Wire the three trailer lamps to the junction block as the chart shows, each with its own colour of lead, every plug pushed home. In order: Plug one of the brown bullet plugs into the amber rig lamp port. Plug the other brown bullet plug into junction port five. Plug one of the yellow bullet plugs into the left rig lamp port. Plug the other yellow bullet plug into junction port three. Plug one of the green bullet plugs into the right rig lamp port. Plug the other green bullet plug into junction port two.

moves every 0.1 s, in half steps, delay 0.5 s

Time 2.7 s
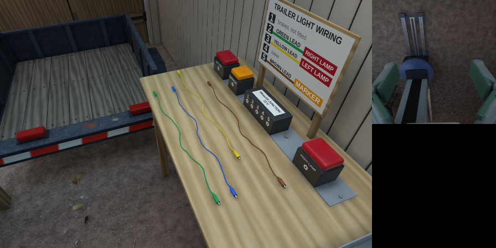C543 R507615229500600500534500406096e483564230

hold
B502500503
B507500510
B515500519
B523500529
B531499539
B538498548
B545496556
B551494563
B557491570
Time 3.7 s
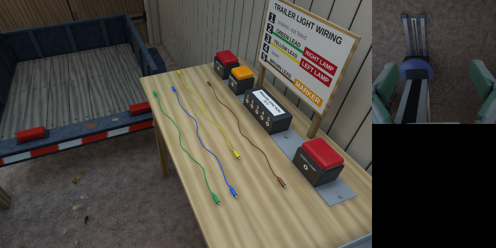C543 R512615241500600500538500408096e487564240

B562487575
B565483579
B567478582
B567473583
B566470584
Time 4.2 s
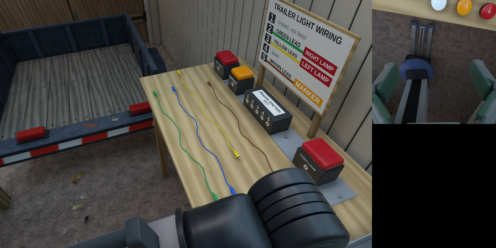C543 R528615290500600500557500418096e504564284

B563466583
B558463581
B554462578
B548461574
B542462568
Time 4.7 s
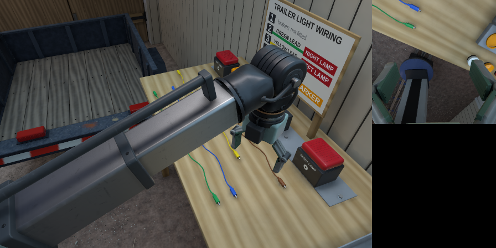C543 R539615356500600500579500438096e518564343

B536465562
B529468554
B522471546
B515479537
B507491528
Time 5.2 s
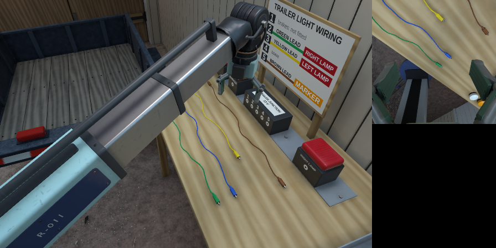C543 R535615408500600500593500462096e518564391

B501500518
hold
hold
hold
hold
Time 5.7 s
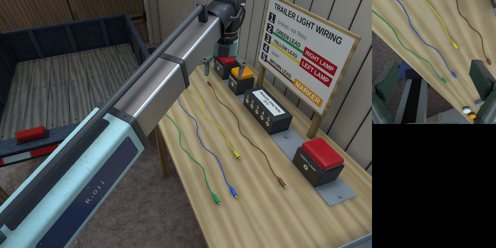C543 R525616433500600500597500477096e512564412

hold
R503524538502494500495
R504548579506490499487
R504574621508482499500
R506584643510478498486
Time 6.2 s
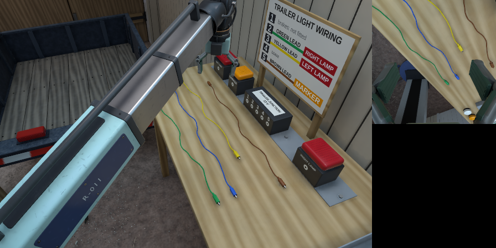C543 R522615433500600500598500479096e509564413

R505588652512474498500
R506588655514472499488
R506590655516470499500
R506590655518468501489
R506592653518466501500
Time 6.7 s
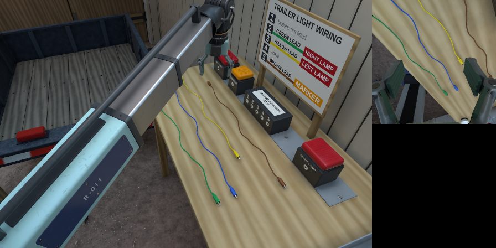C543 R523625449500600503599500486074e510572426

R506592653516466501490
R505596652516468501500
R505598650515470503492
R504602642515474503500
R505602627513478502500
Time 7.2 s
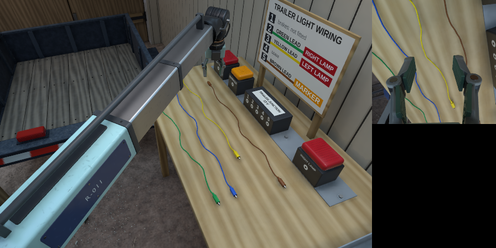C543 R524643480499599513600500507053e513588450

R504594599511484502500
R502580569506488501500
R501552536
R501528516
hold
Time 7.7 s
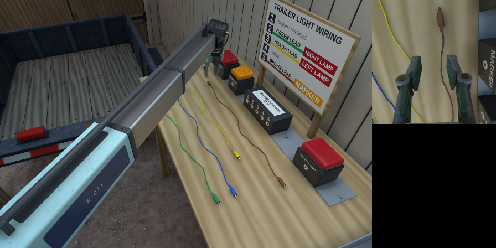C543 R525663509493597522596500527037e518607474

hold
hold
R499520504500500500496
R497536507
R496546509
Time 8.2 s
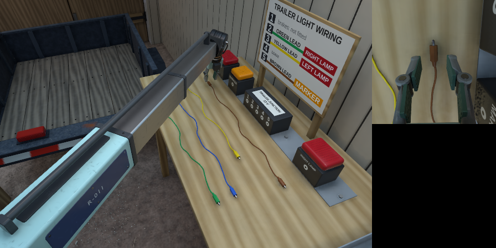C543 R526673518492597524595500533037e520617482

R497542507
R498528502
R500516500500500500467
hold
hold
hold
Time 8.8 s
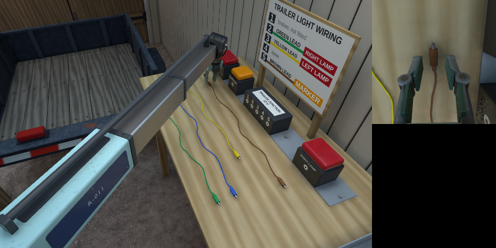C543 R525678519492597524595500533033e519622483

R500496500500502500500
R501472496500516500500
R503444493500532500500
R506426487500552500500
R507426482500566500500
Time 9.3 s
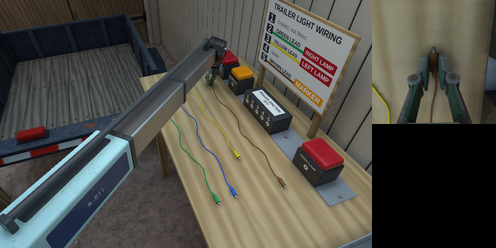C543 R525681519492597524595500533013e519624483

R510438476500574500500
R513446471500578500500
R516454465500580500500
R519462460500580500500
R523472457500580500500
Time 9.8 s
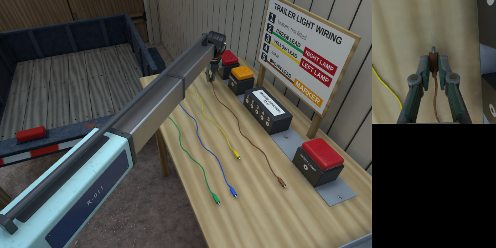C543 R526673518496597525599500514013e518618482

R526482453500580500500
R530496452500580500500
R534510453500580500500
R539526456500580500500
R542540464500578498500
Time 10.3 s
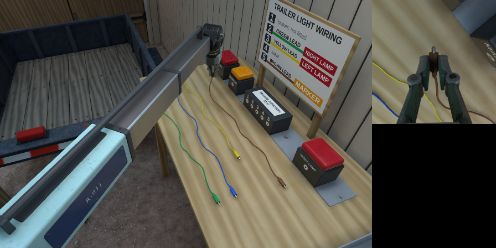C543 R529662511511597523590500456013e512607475

R540550476500564498500
R537552489500546498500
R526540495500528500500
R514524499
hold
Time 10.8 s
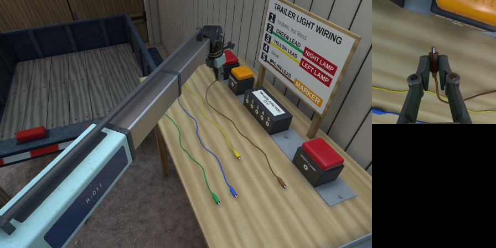C543 R536665502521597514553500415013e513609471

hold
hold
R509500504
R518500509
R522500510
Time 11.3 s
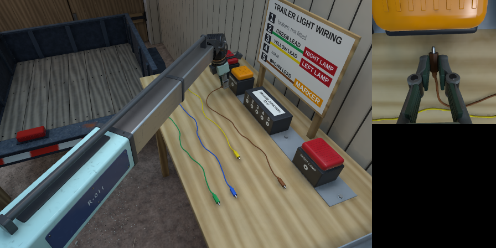C543 R541672500524597509534500406013e516616473

R520500509
R520498507
R521498506
R526500509
R528500511
R524500510
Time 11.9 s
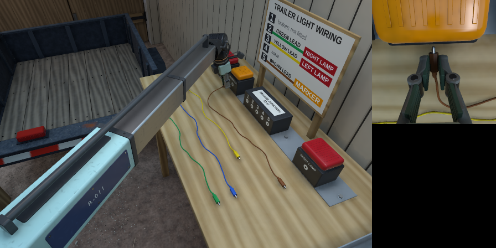C543 R544672502524597509534500406013e519616474

hold
R505500503
R496500499
R494500499
hold
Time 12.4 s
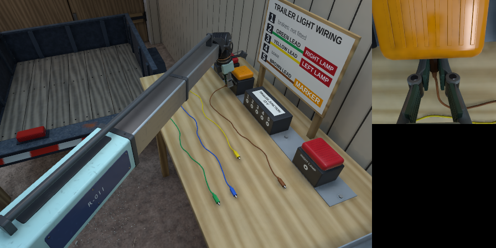C543 R547672503523597508534500406013e523616476

hold
hold
R498500498500500500515
hold
hold
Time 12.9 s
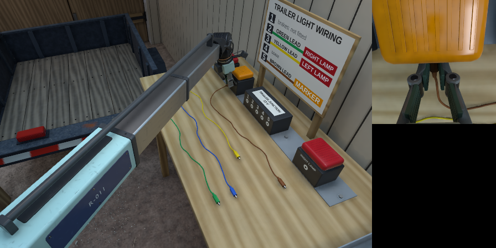C543 R547672503524597509534500406013e522615475

hold
R500498500
R498480500
R499460492
R498442458500508500500
R501436416500520500500
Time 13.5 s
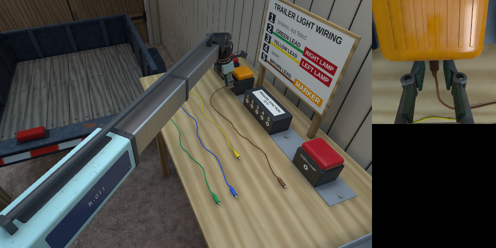C543 R546672502524597509534500406028e521616475

R508446377500532500500
R516456353500542500503
R523472339500550500503
R529482334498554500500
R530488334498558500500
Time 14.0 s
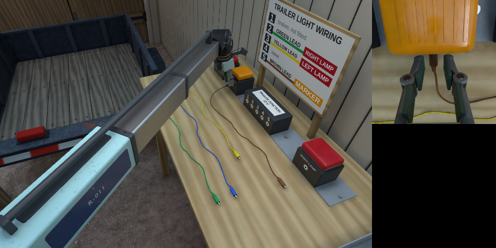C543 R546666499525597508532500405028e521609470

R535492335498562500500
R537496335500564500500
R539498334500566500500
R539502336500568500500
R541504336498568500503
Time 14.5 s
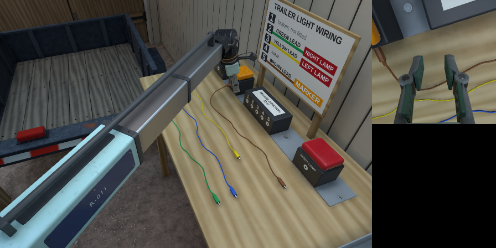C543 R550658470526597501502500400031e523603445

R543508338498568500500
R543512338498566500500
R543516338500564500500
R546520339500562500500
R546526341500560500500
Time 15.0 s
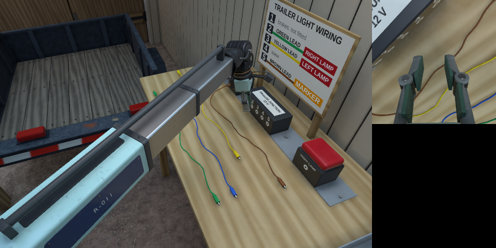C543 R557657436523597490458501409031e530603420

R546532343498556500500
R544540352498550500500
R540546365498542500500
R532552397498532500500
R523554429498520498500
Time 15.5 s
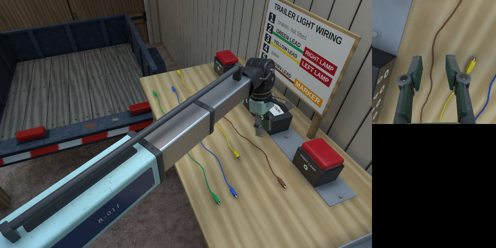C543 R566660404516597481422500437034e541606394

R513542461500512498500
hold
R501508494500502500500
hold
R500500500
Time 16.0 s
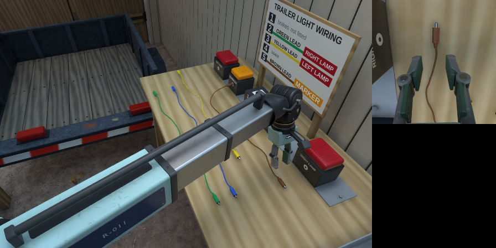C543 R574668378509597476407500463034e549612376

hold
R500510498
R501530494
R501542494
R501544494
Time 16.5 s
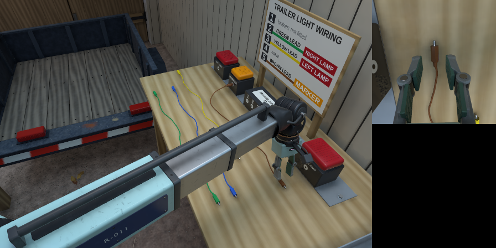C543 R576673373508597476405500468034e551616372

R500534498
R500522498
R500512500500500500466
hold
hold
hold
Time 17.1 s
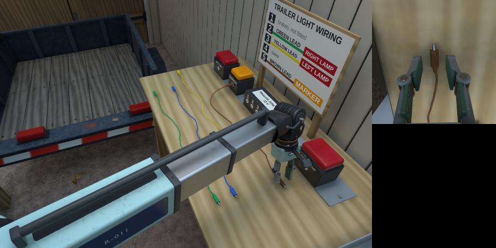C543 R576678372508597476405500468034e551621372

hold
hold
R499476504500492500500
R496436513500478500500
R492400532500460500500
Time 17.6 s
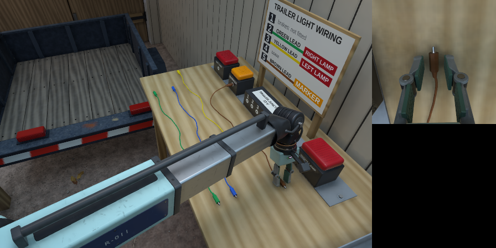C543 R576681372508597475405500468013e551623371

R483382554500440500500
R477392575500426500500
R472410593500418500500
R472434603500414500500
R472452611500414500500
